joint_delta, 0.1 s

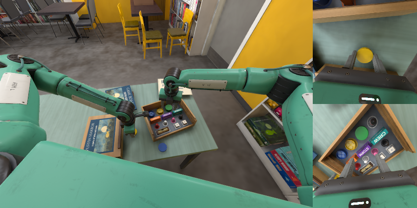R joints 90 14 -103 97 -92 77 -97, 528 33 122, 0 0 -100, 2 -100 0, 60. L joints 90 49 -125 131 65 -64 17, 378 213 28, 0 0 -100, -94 -33 0, 46. Torso joints 656. Base. Camera 130 18 641, 61 14 -78, 22 -98 0

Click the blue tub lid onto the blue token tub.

R501510496604481502636502 L546502532513570471476495 B500500500
